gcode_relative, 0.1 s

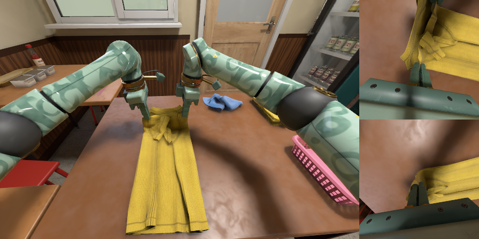R 673 -70 77, 0 14 -99, -100 -1 0, 2. L 674 76 75, 2 -13 -99, -100 0 -2, 4. Base. Head -6 40. Camera 265 -9 391, 76 -8 -64, -10 -99 0

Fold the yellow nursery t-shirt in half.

T1 G91 G1 X-5.2 Y-0.4 Z7.4 A0.0 B0.0 C0.0 S0.0
T2 G91 G1 X-5.1 Y0.6 Z7.4 A0.0 B0.0 C0.0 S6.4
